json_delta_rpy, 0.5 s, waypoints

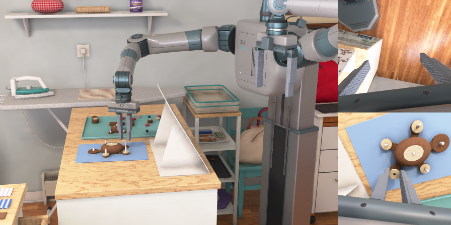R 608 -246 53, 0 0 -100, 69 -73 0, 27. L 407 456 398, 0 0 -100, 0 100 0, 128. Base. Camera 1360 1517 736, -46 -84 -29, -87 48 -1

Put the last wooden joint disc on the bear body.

{"right": {"position": {"x": 0.5, "y": -0.1, "z": -27.3}, "rotation": {"roll": 0.0, "pitch": -0.1, "yaw": 0.0}, "grip": 0.00}, "left": {"position": {"x": -0.1, "y": 0.0, "z": 0.0}}, "base": {"forward": 0.0, "left": 0.1, "turn_left": 0.0}}
